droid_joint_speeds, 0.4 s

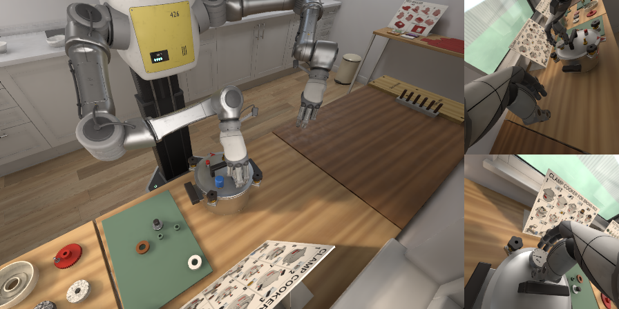R joints 59 29 -71 110 29 -106 108, 624 -47 170, 0 0 -100, 90 -45 0, 51, tips 13 17 134, 25 84 135, 7 85 135, -11 43 68. L joints 71 80 -82 118 90 -35 -2, 603 272 232, 0 0 -100, -57 82 0, 32, tips 15 -27 135, 26 -74 136, 7 -75 136, -11 -43 71. Torso joints 802. Base. Camera 956 -342 703, -55 44 -71, 61 79 2

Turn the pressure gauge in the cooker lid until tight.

[0.07, 0.59, -0.20, 0.24, 0.15, 1.56, -1.55, 0.51, 0.001, 0.004, 0.000, 0.000, 0.000, 0.000, 0.000, 0.000, 0.000, 0.000, -0.001, 0.004, 0.00, 0.00, 0.00, 0.00, 0.00, 0.00, -0.01, 0.70, 0.000, 0.000, 0.000, 0.000, 0.000, 0.000, 0.000, 0.000, 0.000, 0.000, 0.000, 0.000, 0.000, 0.000, 0.000, 0.000]
